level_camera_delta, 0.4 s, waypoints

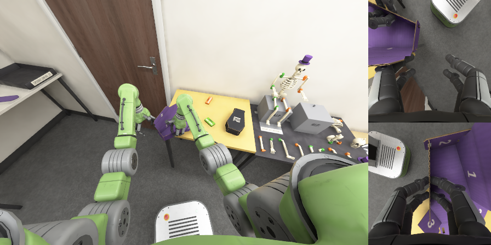R -53 665 435, -23 97 -12, -47 0 88, 0, tips 18 -6 146, 18 7 146, -18 6 146, -18 -6 146. L -217 607 430, 14 98 -10, -66 2 -75, 63, tips 19 39 147, 18 -39 147, -18 -39 147, -18 39 147. Base. Camera 1520, 0 79 62, 100 0 0

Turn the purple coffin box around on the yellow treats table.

R489499496500550500500t500512494i500484491m500482490r500516491 L500500500500500500499i500500500m500500500r500500500
